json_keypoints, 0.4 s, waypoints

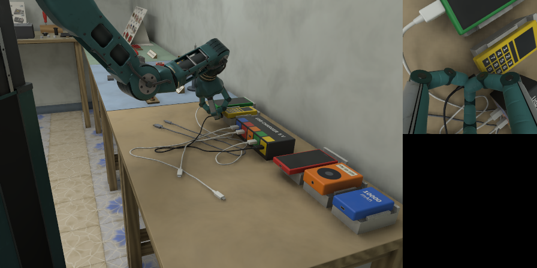R 373 453 886, 30 22 -93, 88 -44 18, 0, tips 0 -12 137, 0 0 130, -10 6 138. Base. Camera 542 -612 1296, -19 89 -41, 98 22 2
{"arm": {"points": [337.3, 427.6, 997.5, 364.0, 457.8, 884.0, 381.6, 449.0, 887.6], "thumb": [0.0, -11.9, 137.4], "index": [0.4, 0.3, 129.9], "middle": [-10.0, 5.8, 138.3]}, "base": [0.0, 0.0, 0.000]}

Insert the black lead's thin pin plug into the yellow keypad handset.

{"arm": {"points": [340.7, 430.3, 998.2, 367.4, 460.7, 884.8, 385.0, 451.9, 888.4], "thumb": [0.0, 1.8, 127.8], "index": [-3.9, -2.0, 126.8], "middle": [6.1, -3.3, 124.0]}, "base": [-0.2, 0.0, 0.000]}
